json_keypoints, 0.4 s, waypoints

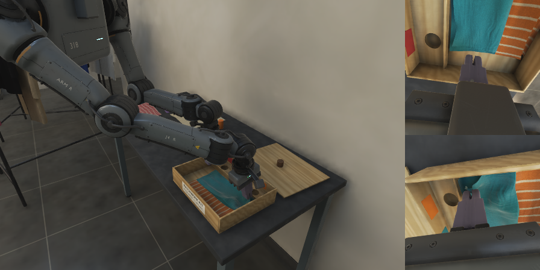R 641 -80 815, 16 17 -97, -68 -69 -23, 2. L 484 42 847, 0 0 -100, -70 -71 0, 2. Base. Camera 623 -745 1402, -18 86 -48, 98 21 1
{"right": {"points": [621.4, -99.8, 931.3, 648.5, -72.3, 817.1, 633.5, -87.5, 812.0]}, "left": {"points": [484.3, 41.7, 967.2, 476.2, 34.0, 847.2, 491.7, 49.8, 847.2]}, "base": [0.0, 0.0, 0.000]}

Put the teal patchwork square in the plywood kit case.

{"right": {"points": [625.6, -101.0, 915.4, 658.1, -67.9, 803.9, 640.7, -85.6, 796.6]}, "left": {"points": [484.3, 41.7, 967.1, 474.8, 32.6, 847.1, 493.1, 51.2, 847.1]}, "base": [-0.1, 0.1, 0.000]}
